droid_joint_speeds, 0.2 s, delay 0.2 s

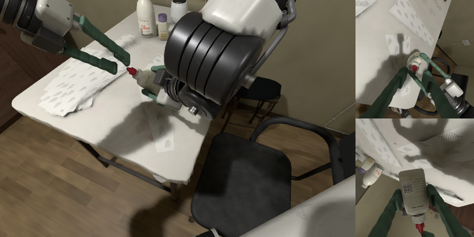R joints 163 10 -122 137 -70 -50 -18, 621 -92 117, 82 21 -53, -53 63 -57, 54. L joints 139 26 -76 98 -66 17 -31, 624 -15 201, 6 -64 -76, -39 -72 57, 34. Torso joints 204. Camera 257 -27 437, 54 -22 -81, -37 -93 0

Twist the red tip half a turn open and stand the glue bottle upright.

[0.00, 0.01, 0.00, 0.00, 0.00, 0.00, -0.01, 0.60, -0.06, -0.07, -0.04, -0.03, 0.05, -0.08, -0.02, 0.72, 0.000]
